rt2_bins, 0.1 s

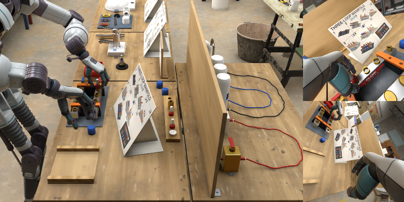R 488 -589 335, 37 -30 -88, 58 82 -4, 52, tips 21 22 153, 30 94 155, 6 94 155. L 461 47 102, -1 -2 -100, -98 22 0, 36, tips 22 -30 153, 30 -86 155, 6 -86 154. Base. Camera 732 -1712 1185, 2 83 -56, 100 -2 1

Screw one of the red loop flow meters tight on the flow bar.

0 128 128 128 128 128 128 144 128 128 128 128 128 128 128 128 128 128 128 128 128 128 152 178 128 128 128 128 128 128 128 128 128 128 128 128
